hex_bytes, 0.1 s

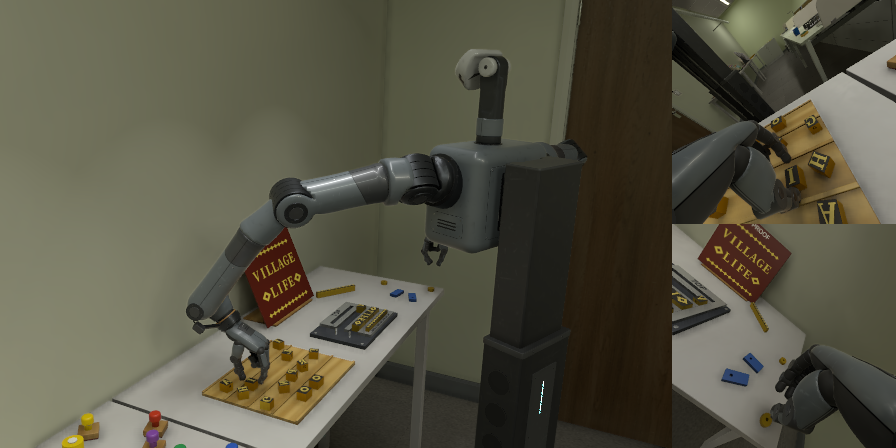R 357 687 2014, -1 100 1, -90 -2 44, 16, tips 17 31 124, 25 63 125, 6 63 125, -13 41 67. L -193 773 1357, 4 100 -2, -98 4 21, 20, tips 17 -21 123, 26 -71 125, 6 -44 75, -13 -40 67. Base. Camera 1613, 1 27 96, 100 -2 0

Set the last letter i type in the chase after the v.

800800800800800800D5E8008008008008008008008008008008008007FA80880B800800800CA6800800800800800800800800800800800800800800800
